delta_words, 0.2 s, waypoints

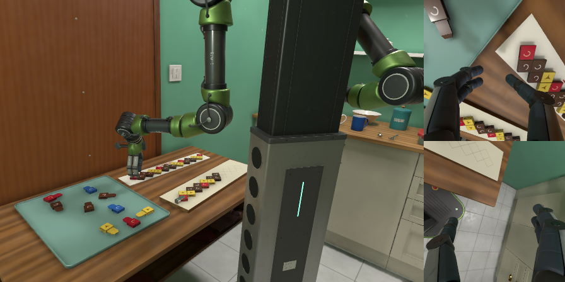R 332 354 1127, -17 83 53, 26 -48 84, 126, tips 0 -75 146, 12 74 147, -12 74 147. L -292 499 1062, 0 100 1, 8 -1 100, 39, tips 0 29 145, 12 -27 147, -12 -27 146. Base. Camera 570, 1 31 95, 100 -5 0

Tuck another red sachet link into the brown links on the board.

R tipaway 0i500500500m500500500 L left 79 near 32 ccw 18 close 1t500500500i500500500m500500500 B500500500
